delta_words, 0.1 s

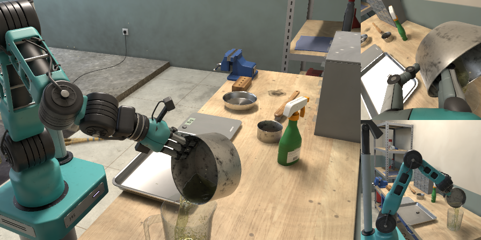R 2 446 721, 79 53 30, 30 10 -95, 0, tips 0 -8 120, 19 10 123, 0 5 121, -19 7 121. Camera 704, -2 47 88, 100 4 0

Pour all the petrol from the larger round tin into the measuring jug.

R left 1 near 4 tipaway 3 cw 2 tipright 2t500517490i500490495m500488493r500490496
